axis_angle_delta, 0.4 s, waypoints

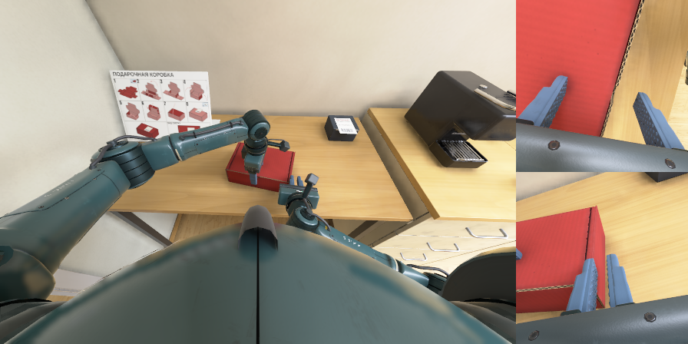R 446 -128 891, 91 -12 -40, -14 -99 -1, 13. L 485 3 887, 5 -2 -100, -96 26 -5, 76. Base. Head 0 52. Camera 103 0 1372, 62 0 -79, 0 -100 0

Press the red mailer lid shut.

right position: 1.0 -2.0 3.0; rotation: -0.82 0.40 0.41 5.8; gripper: 2.6
left position: 2.0 0.0 4.0; rotation: -0.56 -0.31 0.77 5.2; gripper: 3.6
base: 0.0 0.0 0.0
head: 0.9 -0.2
